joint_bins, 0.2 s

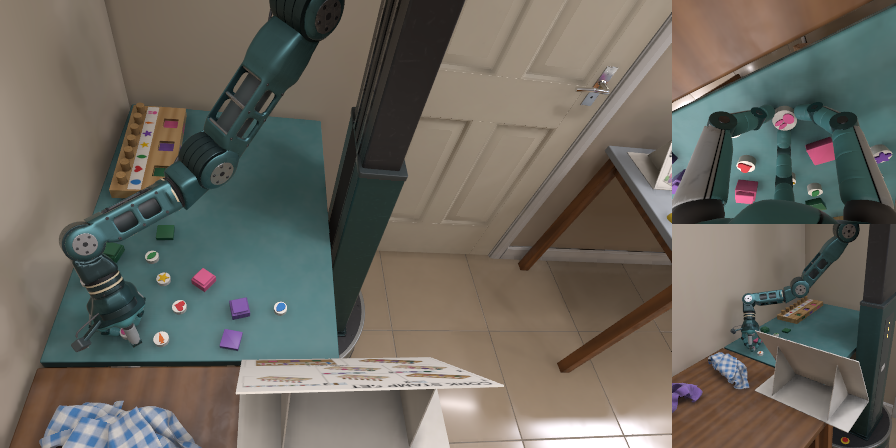R joints -41 34 52 40 -84 90, 397 372 16, 0 -1 -100, 61 -79 1, 27, tips 0 -22 153, 20 11 153, -18 11 153. Torso joints 709. Base. Camera 129 788 919, -16 -62 -77, -99 5 16

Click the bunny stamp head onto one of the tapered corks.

128 129 125 128 129 127 16 128 134 127 123 125 127 133 125 127 128 128 128 128
